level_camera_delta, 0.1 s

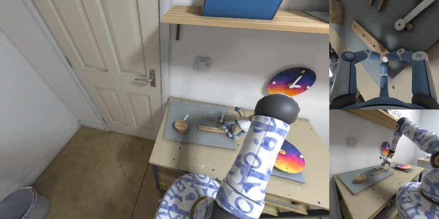R 377 655 419, -60 79 10, 78 61 -13, 20, tips 0 -18 133, 16 9 132, -16 9 133. Base. Camera 686, 0 74 67, 100 0 0

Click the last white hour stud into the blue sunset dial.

R500497500500500500501t500500500i500500500m500500500 B500500500
